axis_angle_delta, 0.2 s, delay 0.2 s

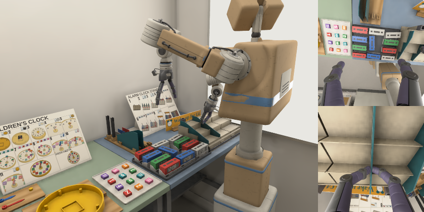R 341 -168 110, 37 -4 -93, 13 99 1, 0, tips 0 -6 145, 0 7 146. L 368 181 338, 0 0 -100, 0 -100 0, 126, tips 0 75 146, 0 -74 147. Base. Camera -302 1081 636, 60 -75 -29, -79 -62 -3

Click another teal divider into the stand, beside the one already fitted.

right position: -0.1 0.0 -1.1; rotation: 0.05 0.99 0.11 0.1; thumb: 0.0 2.7 -1.8; index: 0.0 -4.0 -3.0
left position: 0.0 0.0 0.0
base: 0.0 0.0 0.0
